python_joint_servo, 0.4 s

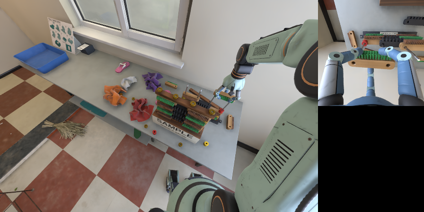R joints 9 22 96 -5 57 -45, 480 -99 274, -4 -9 -100, 77 63 -9, 49, tips 0 -31 146, 26 14 145, -33 18 147. Torso joints 277. Base. Camera 42 220 774, 54 8 -84, 14 -99 0
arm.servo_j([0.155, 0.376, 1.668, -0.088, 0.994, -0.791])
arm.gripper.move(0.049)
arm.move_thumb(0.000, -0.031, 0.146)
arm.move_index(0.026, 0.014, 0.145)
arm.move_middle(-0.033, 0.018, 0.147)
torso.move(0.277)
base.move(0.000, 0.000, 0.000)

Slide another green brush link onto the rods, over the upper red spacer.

arm.servo_j([0.156, 0.386, 1.675, -0.089, 0.975, -0.790])
arm.gripper.move(0.035)
arm.move_thumb(0.000, -0.027, 0.144)
arm.move_index(0.021, 0.016, 0.144)
arm.move_middle(-0.022, 0.011, 0.144)
